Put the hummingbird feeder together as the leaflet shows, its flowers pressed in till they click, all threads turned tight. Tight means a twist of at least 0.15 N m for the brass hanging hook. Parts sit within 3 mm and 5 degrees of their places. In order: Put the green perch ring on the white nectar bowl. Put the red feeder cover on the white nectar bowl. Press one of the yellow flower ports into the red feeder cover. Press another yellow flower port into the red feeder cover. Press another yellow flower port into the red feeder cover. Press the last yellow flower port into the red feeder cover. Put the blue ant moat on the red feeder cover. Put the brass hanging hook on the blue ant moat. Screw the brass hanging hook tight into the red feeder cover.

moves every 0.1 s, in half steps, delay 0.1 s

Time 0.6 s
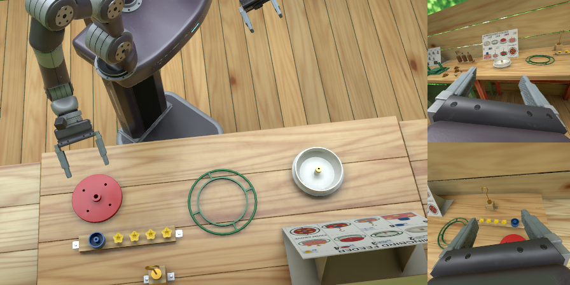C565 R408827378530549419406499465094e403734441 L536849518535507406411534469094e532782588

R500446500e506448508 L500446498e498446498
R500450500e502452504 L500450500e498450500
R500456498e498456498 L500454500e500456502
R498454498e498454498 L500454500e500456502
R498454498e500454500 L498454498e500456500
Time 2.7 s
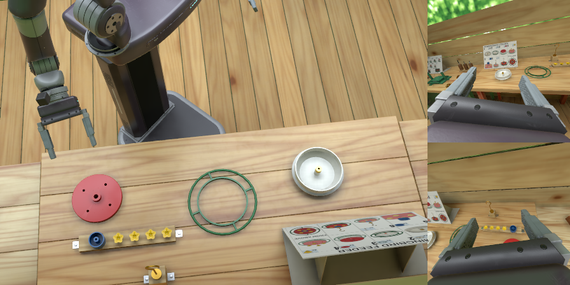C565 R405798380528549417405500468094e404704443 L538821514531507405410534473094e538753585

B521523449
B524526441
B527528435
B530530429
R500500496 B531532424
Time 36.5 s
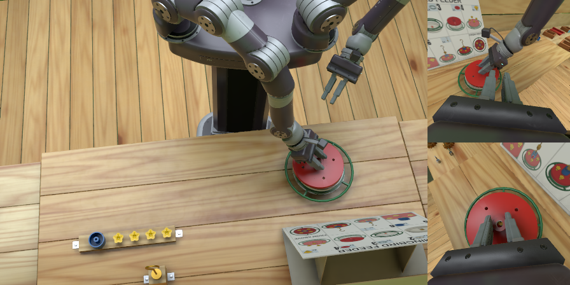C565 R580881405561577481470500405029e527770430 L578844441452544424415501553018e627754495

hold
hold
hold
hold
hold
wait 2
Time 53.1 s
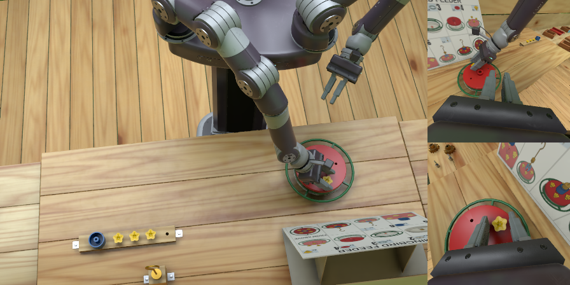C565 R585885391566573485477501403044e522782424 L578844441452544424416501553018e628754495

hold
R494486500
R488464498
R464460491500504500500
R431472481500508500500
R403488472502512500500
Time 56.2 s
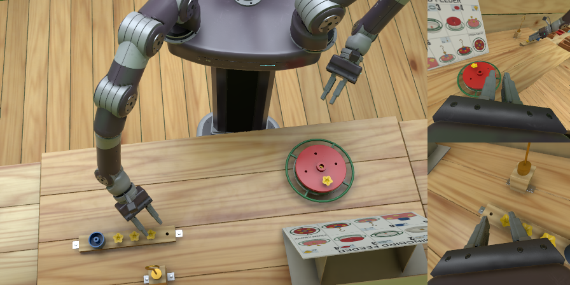C565 R445886353547572449425501434044e433782411 L578844440452544424416501554018e628754494

hold
hold
R500498500
hold
hold
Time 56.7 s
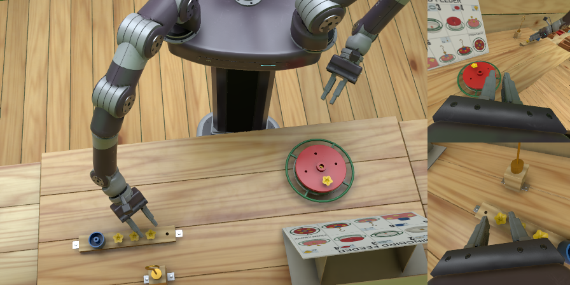C565 R442886353546572448425501434044e432783411 L578844440452544424416501553018e628754494

hold
hold
R502498502
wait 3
R508506490
R515512481
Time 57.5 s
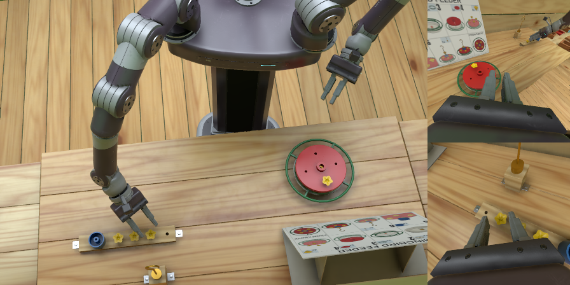C565 R443886353546572448425501434044e432783411 L578844440452544424416501553018e628754494

R515518483
R508520488
R504522496
R500518500
R500512502
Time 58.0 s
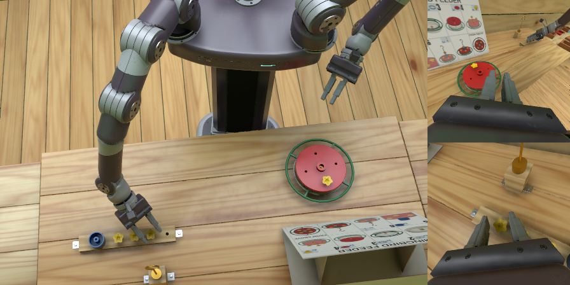C565 R446891349546572448425501434044e435789410 L578844440452544424416501553018e628754494

hold
hold
hold
R500498502500502500460
R498498502500502500460
R498500502500500500462
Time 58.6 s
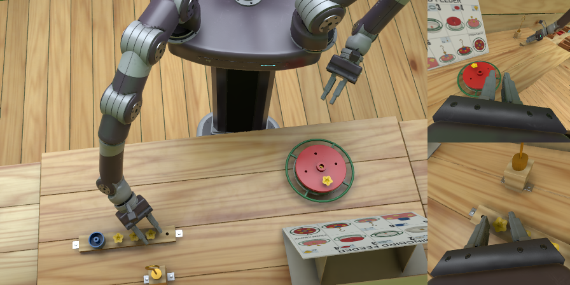C565 R446892349546572448424501435039e435791411 L578844440452544424416501553018e628754494

R500500502
R502486502
R504464502
R522454509498498500500
R551458522498492500500
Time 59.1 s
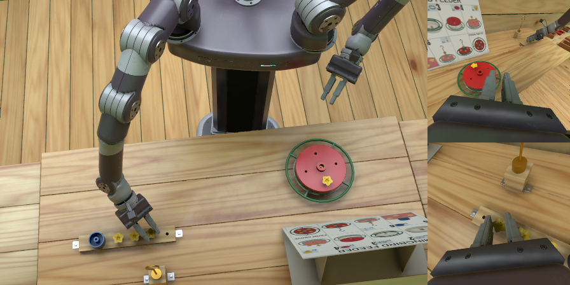C565 R446889349545572448424501435029e435787410 L578844440452544424416501553018e628754494

R579468533500490498500
R593474537500488498500
R599478540498486498500
R599482542498484498500
R598484544500484498500
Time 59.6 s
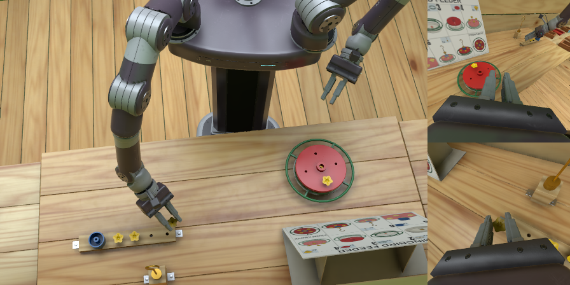C565 R468881357551571452431500428029e448773408 L578844440452544424416501553018e628754494

R598486546500482498500
R598486548500480500500
R598488548502480500500
R596488546502482500500
R596490546500482498500
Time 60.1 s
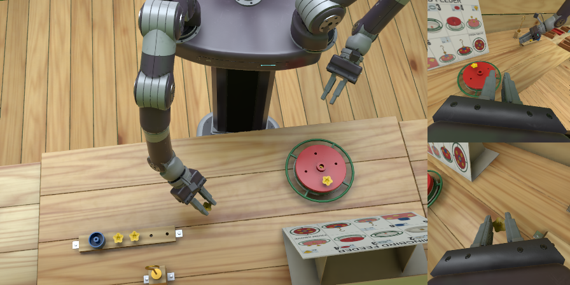C565 R492878367557572460442500418029e461769408 L578844440452544424416501553018e628754494

R596490546500484498500
R596490546500484500500
R594488543500484500500
R594488543500486498500
R596488544500488498500
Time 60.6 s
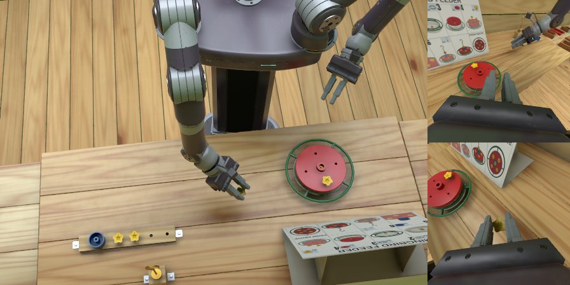C565 R519875379561572469455500411029e480765411 L578844440452544424416501553018e628754494

R596488544500488498500
R595488541500490498500
R595488537500492496500
R597488538500492496500
R597488538498492498500
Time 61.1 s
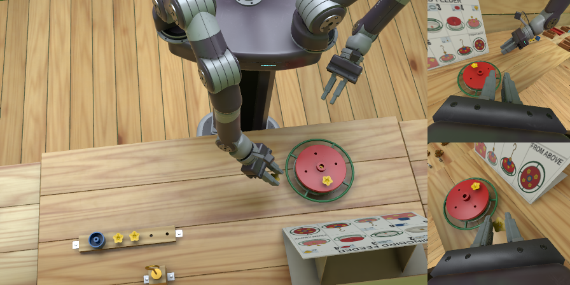C565 R545872389565572475463500407029e500764418 L578844441452544424416501553018e628754495

R597490538498494498500
R597494536500496498500
R597502536500494498500
R597508536500494498500
R593520533500494498500
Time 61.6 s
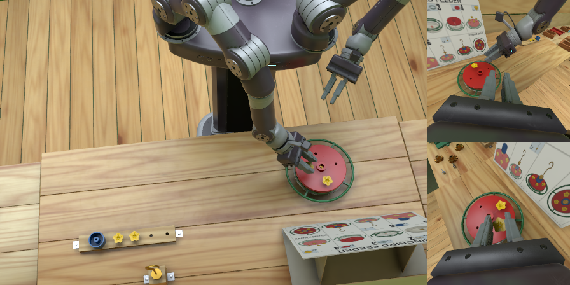C565 R575872400567571479469500405029e519767430 L578844441452544424415501553018e628754495

R585532531500490502500
R569538527500488504500
R547534518500490502500
R526524509
R508510502500498500500
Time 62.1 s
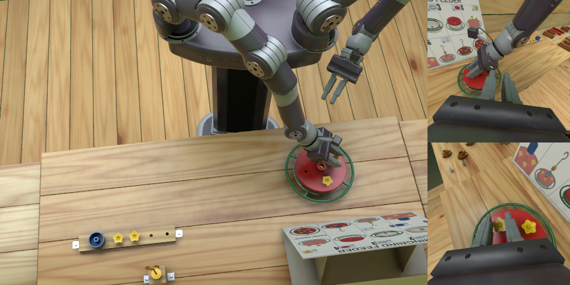C565 R593879406568572484477500403029e527776435 L578844441452544424415501553018e628754495

hold
hold
hold
hold
hold
R498498498
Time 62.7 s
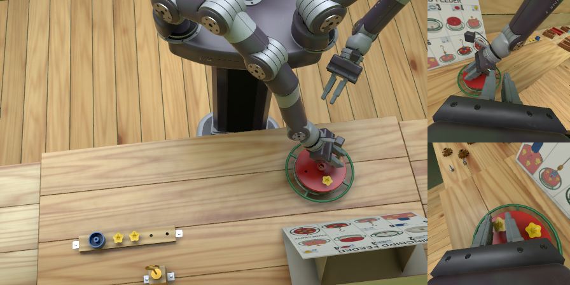C565 R594881407568572485478500403029e527778435 L578844441452544424416501553018e628754495

hold
hold
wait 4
R498500500502500500500
R498500500504500502500
R498504500
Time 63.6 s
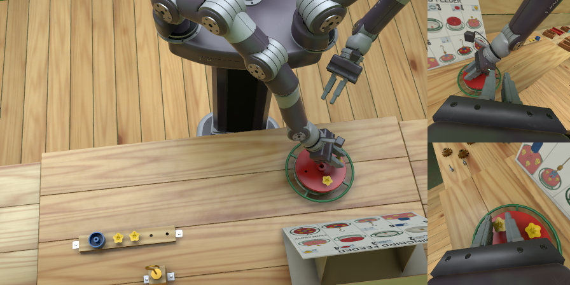C565 R594881406568572485478500403029e527778435 L578844441452544424416501553018e628754495

R498508500
R498510500
R498508500500500500500
R498510500
R498510500
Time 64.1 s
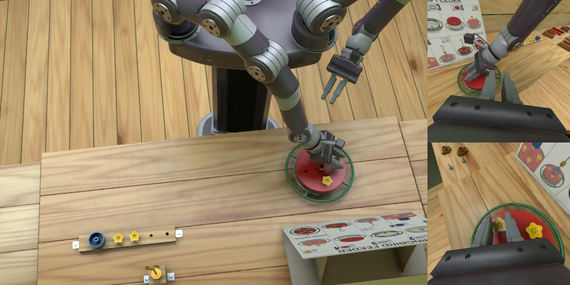C565 R594883406567573486478502403029e528781434 L578844441452544424416501553018e628754495

R498510500
R496512500
R496514500
R498498500
hold
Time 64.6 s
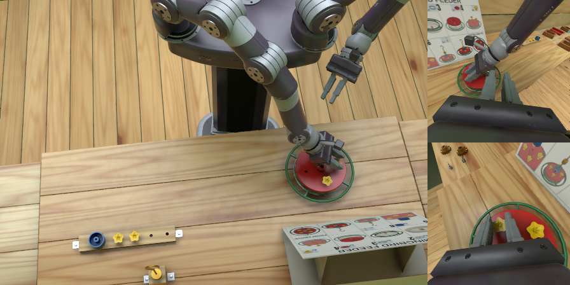C565 R595884406568572486478502402029e527782434 L578844441452544424416501553018e628754495

hold
hold
hold
hold
hold
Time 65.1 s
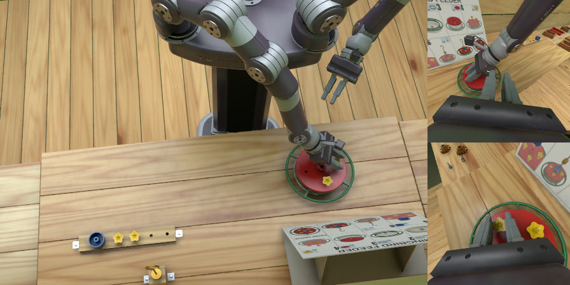C565 R595884406567573486478502403029e528781435 L578844441452544424416501553018e628754495

hold
R498498500500500500515
hold
hold
hold
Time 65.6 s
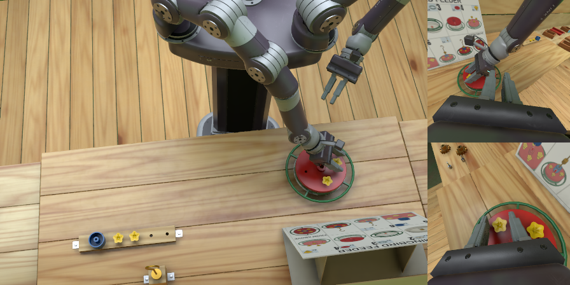C565 R595884406567573486478502403044e528781435 L578844441452544424416501553018e628754495

R494486500
R490466498
R470456489500504500500
R437464476500508502500
R411472467500512502500
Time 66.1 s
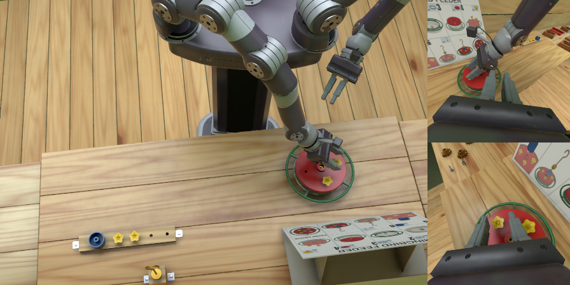C565 R590877405567573484476501403044e526775434 L578844441452544424416501554018e628754495

R401478462502512500500
R399482462502512500500
R397484462500514502500
R397486460500514502500
R397488460500514502500
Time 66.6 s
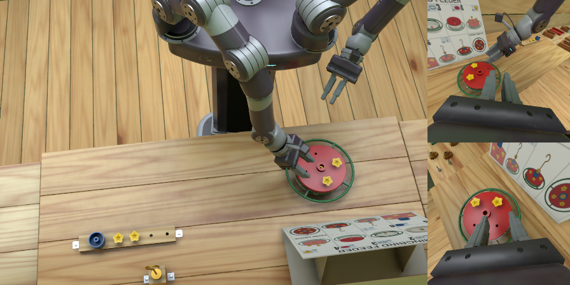C565 R564872395564574477465501406044e514765427 L578844441452544424416501554018e628754495

R397492462500514502500
R395496460502514502500
R397498460502514502500
R395498460500514502500
R395500462500514502500
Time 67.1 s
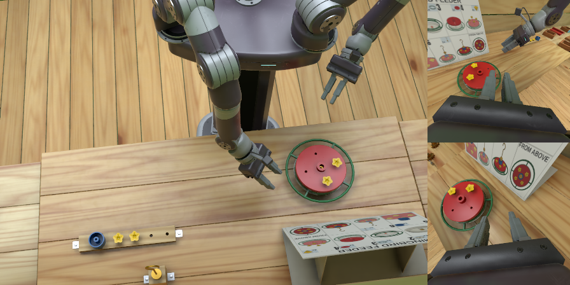C565 R537870385560575470454502411044e497760418 L578844441452544424416501554018e628754495

R395500460500514500500
R397500460500514500500
R395500460500514502500
R395500460500514502500
R395500462500514502500
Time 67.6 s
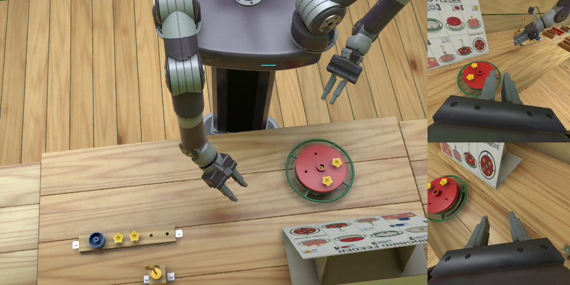C565 R510870375555575463443501418044e478760412 L578844441452544424416501554018e628754495

R395502462500514502500
R397502462500514502500
R397502460500514502500
R395504460500514502500
R395510460500514502500
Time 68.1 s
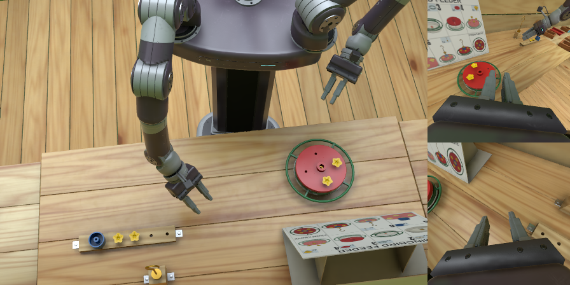C565 R482871366550575457434501425044e459761410 L578844441452544424416501554018e628754494

R399514462500514502500
R399520460500514502500
R399526462502514502500
R401530464500514502500
R403534464500514502500
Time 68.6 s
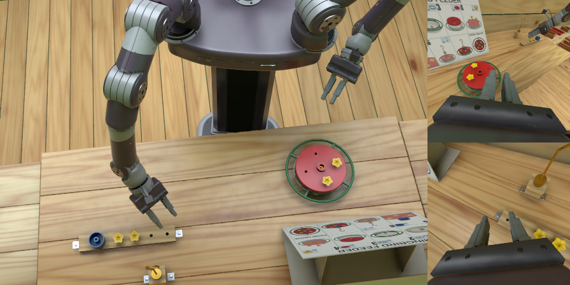C565 R455876356543576452425501434044e442767409 L578844441452544424416501554018e628754494

R407538465500514502500
R415538467500514502500
R433536474500510502500
R457536480500506502500
R478536487498504502500
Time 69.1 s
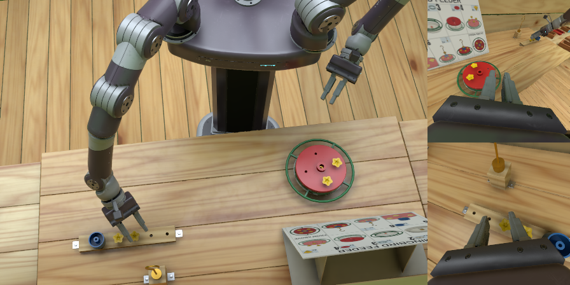C565 R434886348538577449419501442044e432782411 L578844440452544424416501553018e628754494

R496534492
R502526496
hold
hold
hold
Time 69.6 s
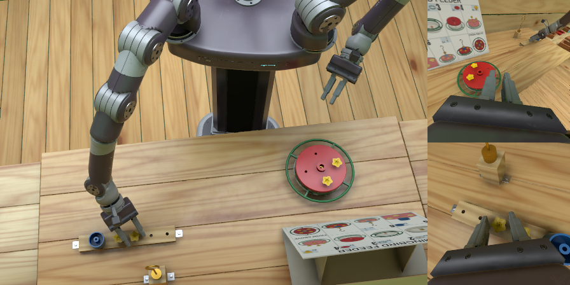C565 R432893347537577447418500443044e432792412 L578844440452544424416501553018e628754494

hold
hold
hold
R502500502
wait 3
R500498502500500500460
R500498502500500500460
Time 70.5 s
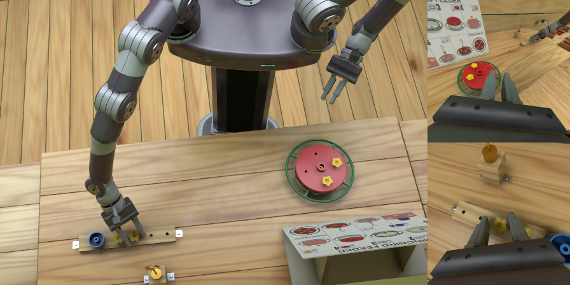C565 R433893347537577447418500443044e432792412 L578844440452544424416501553018e628754494

R500498500500500500462
hold
R502486502
R504462504
R524454511500498500500
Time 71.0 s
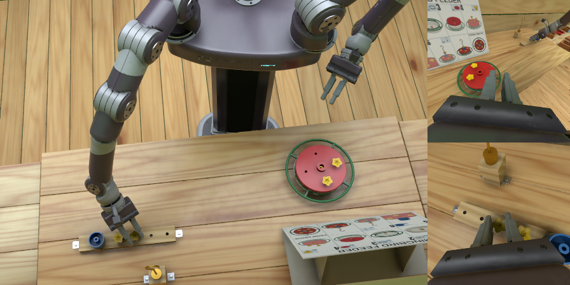C565 R433891347537577447418500443029e432791412 L578844440452544424416501553018e628754494

R559462524500492500500
R587476537500488500500
R599482542502486500500
R602486544502486498500
R604486544500484498500
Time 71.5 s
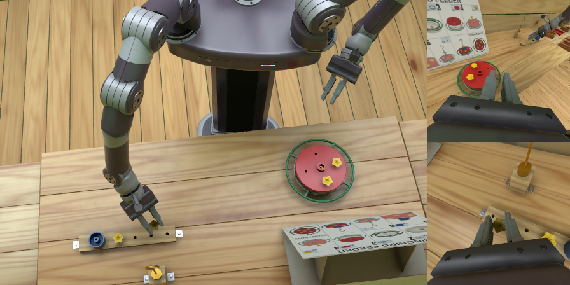C565 R452883354540577451423499437029e439777410 L578844440452544424416501553018e628754494

R604486546500484498500
R604486546500486498500e560474494 Le498500500
R602488544500486498500
R603488542500486500500
R602488544500486500500
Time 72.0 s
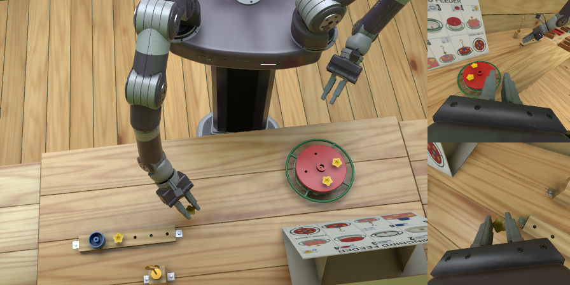C565 R479880365546577456431500427029e454769409 L578844440452544424415501553018e628754494

R604490546500486498500
R602492544500486498500
R601494542500486498500
R600496544500484500500
R600498544500484500500
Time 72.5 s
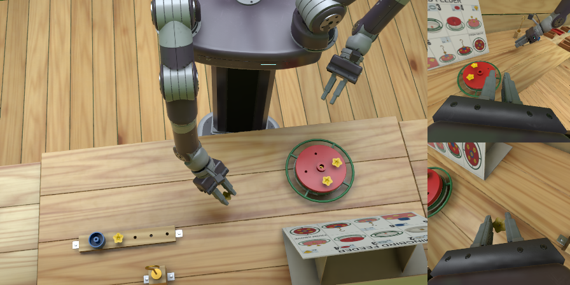C565 R508878375551577462441500419029e474766411 L578844441452544424416501553018e628754494

R600502544500486498500
R601502542500486498500
R601504542500486498500
R601504542500486498500
R601502542500486498500
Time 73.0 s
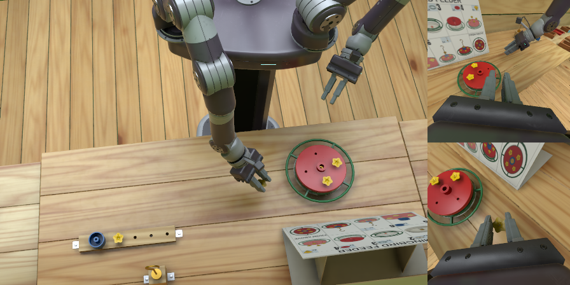C565 R536879386556577469452500412029e495766417 L578844441452544424415501553018e628754494

R599502542500486500500
R599502542500486500500
R597504540500488498500
R585502533500488498500
R563500526
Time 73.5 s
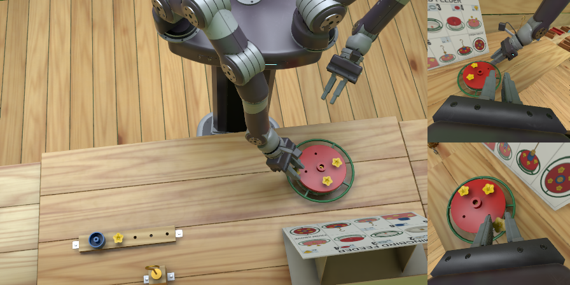C565 R564880398559577476464499407029e514770428 L578844441452544424415501553018e628754494

R539498515500494500500
R516498507
hold
R496500500
hold
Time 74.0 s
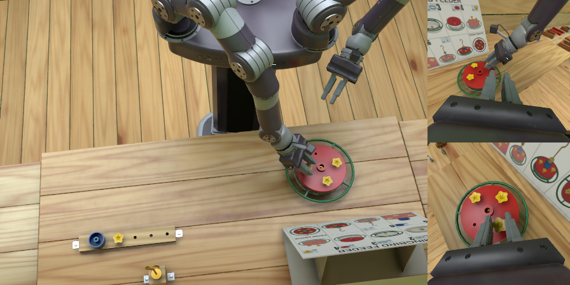C565 R570880400560577478466499406029e517771430 L578844441452544424416501553018e627754495

hold
hold
R496500498
hold
hold
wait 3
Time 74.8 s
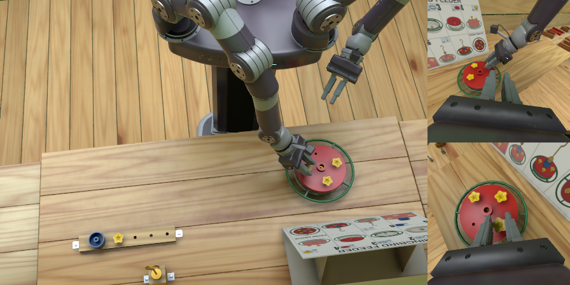C565 R570880399560577478466499406029e517771430 L578844441452544424416501553018e628754495

hold
R498500500500500498500
R500504500
R502508500500500498500
R502510500
R500510500
R498510500
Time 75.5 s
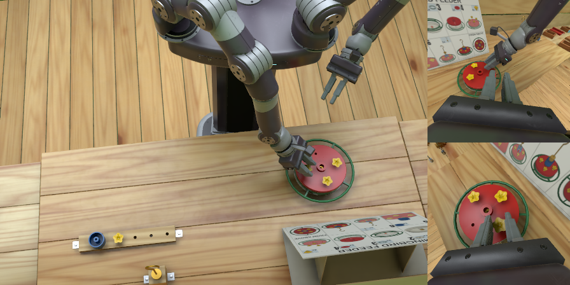C565 R570883399560577478466500406029e517774429 L578844441452544424416501553018e628754495

R498508500
R498510500
R498510500
R498512500
hold
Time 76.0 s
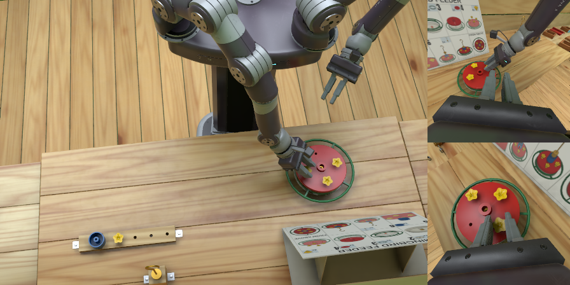C565 R570885399561576478466500406029e517776429 L578844441452544424416501553018e628754495

R498500500500500500500
hold
hold
hold
hold
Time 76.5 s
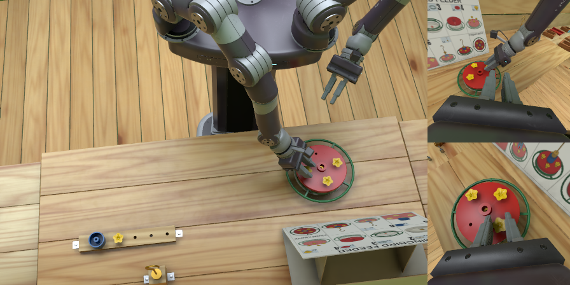C565 R570885399561576478466500406029e517776429 L578844441452544424416501554018e628754494

hold
R498500500500500500515
hold
hold
hold
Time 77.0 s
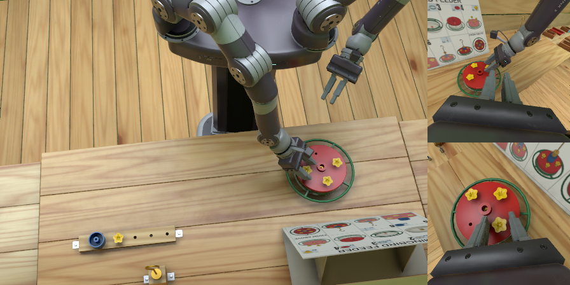C565 R570885399561576478466500406044e517776429 L578844441452544424416501553018e628754495

R496492500
R490474498500502500500
R476462493500506500500
R447472482500512500500
R417490471500520500500
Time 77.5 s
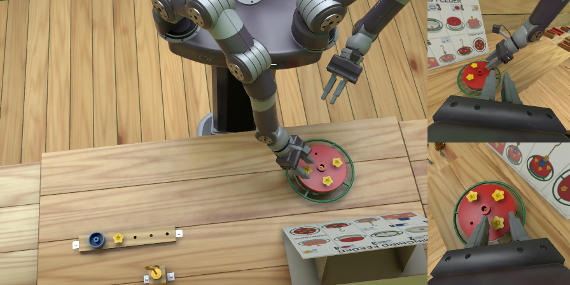C565 R567880398560576476463500407044e516771429 L578844441452544424416501554018e628754495

R399502464498524500500
R393506462498526500500
R393506460498526500500
R395504462498526500500
R395504462498526500500
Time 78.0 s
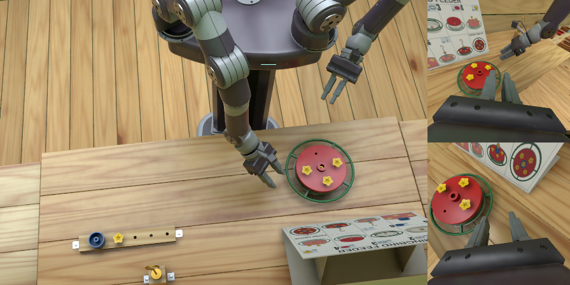C565 R540880389554576463444499417044e503768424 L578844441452544424416501554018e628754495

R395504462498526500500
R393506464500526500500
R393506462498526500500
R393506462498526500500
R393504462498526500500
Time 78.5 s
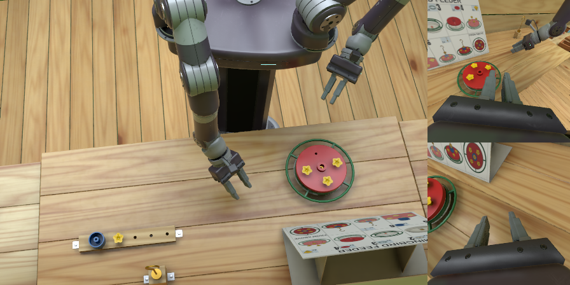C565 R512881380545575451427499432044e486769418 L578844441452544424416501554018e628754494

R393504462498526500500
R393504462498526500500
R393504462498526500500
R391506464500526500500
R391506464500528500500
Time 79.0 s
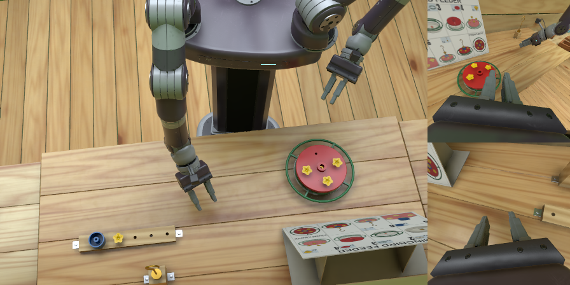C565 R485882370533574441413499450044e468771415 L578844441452544424416501554018e628754494

R391504462498526500500
R391504464498526500500
R391504462498526500500
R391504464500528500500
R393506464500526500500
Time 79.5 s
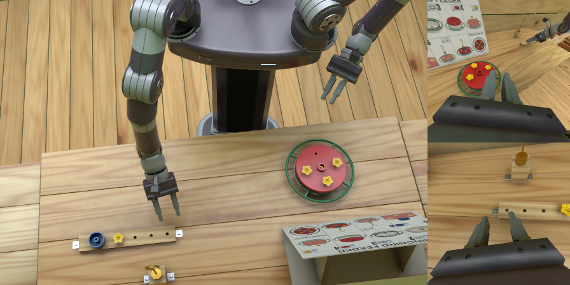C565 R456884361519573434404500472044e451774415 L578844441452544424416501554018e628754494

R393506464498526500500
R393504466498526500500
R395502466500526502500
R401504468500524502500
R423504475500520500500
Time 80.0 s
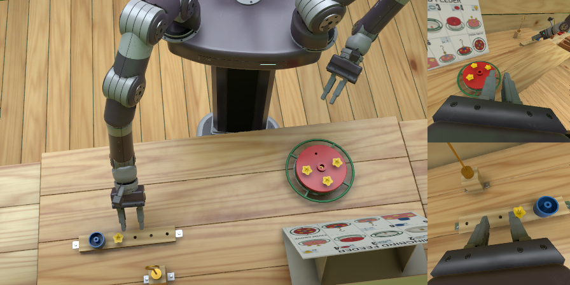C565 R426885352503572431400500496044e437780416 L578844441452544424416501554018e628754494

R445502484500514500500
R472498491
R490498498
hold
hold
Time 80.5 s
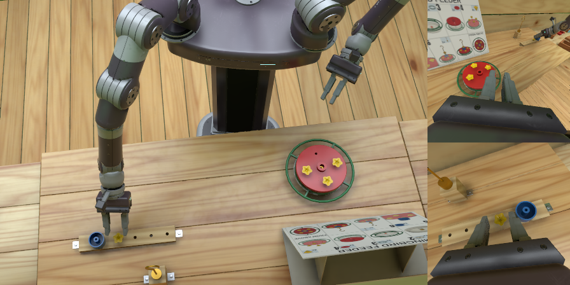C565 R419885350499572431400500502044e435781416 L578844440452544424416501553018e628754494

hold
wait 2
R502500502
hold
hold
R498500498
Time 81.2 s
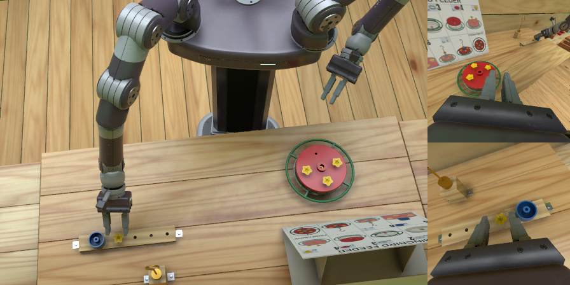C565 R419886350499572431400500502044e435781416 L578844440452544424416501553018e628754494

R498506488
R499514478
R499518480
R498520488498502500500
R500520496
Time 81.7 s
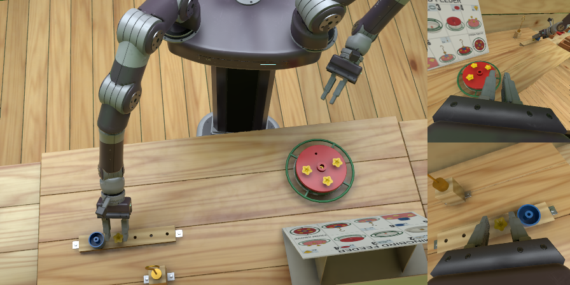C565 R419889346499572431400500502044e436785415 L578844440452544424416501553018e628754494

R500518500
R500510500
R500504502
hold
hold
